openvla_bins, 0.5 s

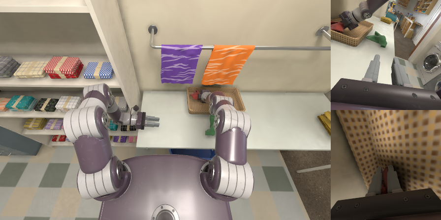R 287 -120 1075, 1 -20 98, -1 98 20, 13. L -49 73 800, 98 12 17, 3 74 -67, 30. Base. Head 0 57. Camera 873, 0 -54 -84

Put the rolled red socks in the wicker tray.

128 129 125 128 128 128 87 128 128 128 128 128 128 81 128 128 128 128 128
